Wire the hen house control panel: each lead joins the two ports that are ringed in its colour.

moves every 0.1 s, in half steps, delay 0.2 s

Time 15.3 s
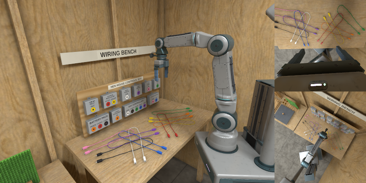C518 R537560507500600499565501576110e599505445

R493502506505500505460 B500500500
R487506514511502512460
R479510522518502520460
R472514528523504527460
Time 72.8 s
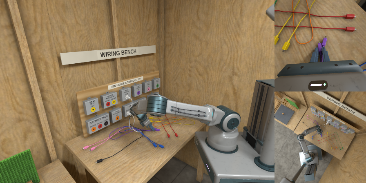C518 R522660510555582517530500405012e519573426

hold
hold
hold
hold
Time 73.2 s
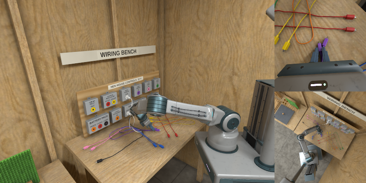C518 R522660510555582517530500405012e519573426

hold
hold
hold
hold
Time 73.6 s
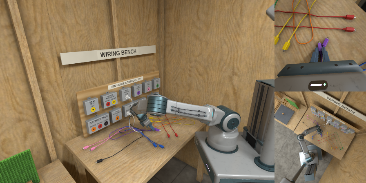C518 R522659510555582517530500405012e519573426

hold
R502484500
R502460500
R502428500
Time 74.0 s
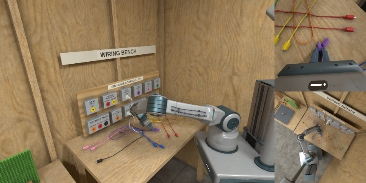C518 R522659510555582517530500405012e519573426

R502406501
R501392504500498500500
R502386510500494500500
R503384522500486500500
